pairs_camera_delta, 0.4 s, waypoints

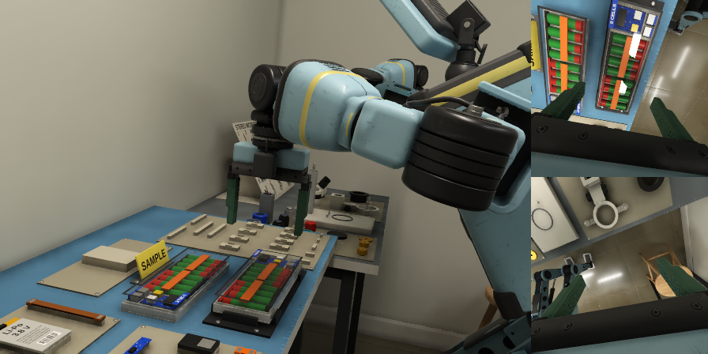R 462 -125 1650, -9 98 18, 40 -13 91, 110. L -1 71 789, -10 98 18, 96 14 -25, 100. Base. Camera 341, 9 -98 -18

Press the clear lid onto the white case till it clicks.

R: position x=+0 y=+0 z=+0 | L: position x=-27 y=-18 z=-71 rotation rx=+0.0 ry=+0.0 rz=-0.1 | base forward=+0 left=+0 turn_left=+0.0
